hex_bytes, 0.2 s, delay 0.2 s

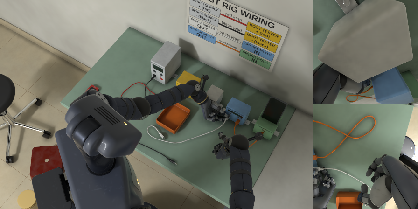R 218 1418 663, -35 51 79, 13 86 -50, 11, tips 18 29 106, 17 66 107, 6 43 74, -10 41 66, -21 39 60. L 278 1530 838, 88 15 -46, 17 -99 0, 0, tips 11 -38 124, 23 -52 126, 4 -54 125, -10 -43 56, -22 -42 51. Base. Camera 1569, -3 86 51, 100 3 0

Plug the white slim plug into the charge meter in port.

800800800800800800E2B8008008008008008008008008008008008008008008008008087FF7FF7FF806FFF800800800800800800800800800800800800800800800800800800
